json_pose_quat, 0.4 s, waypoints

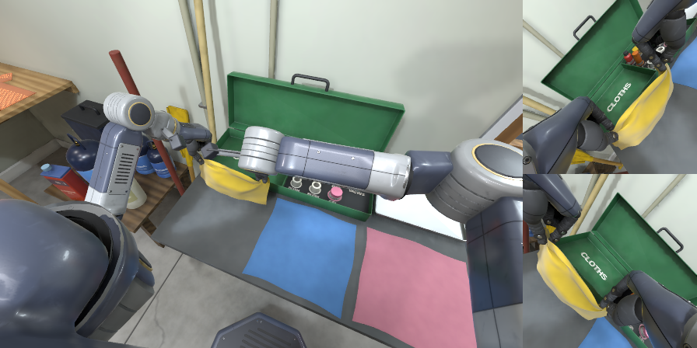R 443 168 138, 0 0 -100, 97 25 0, 0, tips 15 51 119, 24 46 124, 5 36 119, -10 43 56, -22 42 51. L 443 348 137, 0 0 -100, -94 35 0, 0, tips 15 -39 125, 17 -52 126, 7 -45 62, -10 -43 56, -22 -42 51. Base. Head 22 50. Camera 105 31 587, 59 24 -77, 38 -93 0
{"right": {"position": [0.443, 0.168, 0.138], "rotation": [0.001, 0.612, 0.791, 0.001], "gripper": 0.000, "thumb": [0.015, 0.051, 0.119], "index": [0.024, 0.046, 0.124], "middle": [0.005, 0.036, 0.119], "ring": [-0.010, 0.043, 0.056], "little": [-0.022, 0.042, 0.051]}, "left": {"position": [0.443, 0.348, 0.137], "rotation": [0.002, 0.571, -0.821, -0.001], "gripper": 0.000, "thumb": [0.015, -0.039, 0.125], "index": [0.017, -0.052, 0.126], "middle": [0.007, -0.045, 0.062], "ring": [-0.010, -0.043, 0.056], "little": [-0.022, -0.042, 0.051]}, "base": [0.000, 0.000, 0.000], "head": [0.385, 0.872]}

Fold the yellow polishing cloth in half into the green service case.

{"right": {"position": [0.485, 0.167, 0.130], "rotation": [0.002, 0.609, 0.793, -0.001], "thumb": [0.019, 0.069, 0.109], "index": [0.018, 0.031, 0.117], "middle": [0.004, 0.031, 0.116], "ring": [-0.010, 0.044, 0.056], "little": [-0.021, 0.041, 0.052]}, "left": {"position": [0.486, 0.348, 0.130], "rotation": [0.004, 0.571, -0.821, -0.001], "thumb": [0.018, -0.069, 0.113], "index": [0.022, -0.023, 0.111], "middle": [0.007, -0.045, 0.063], "ring": [-0.010, -0.042, 0.056], "little": [-0.021, -0.041, 0.052]}, "base": [0.000, -0.001, 0.000], "head": [0.375, 0.872]}
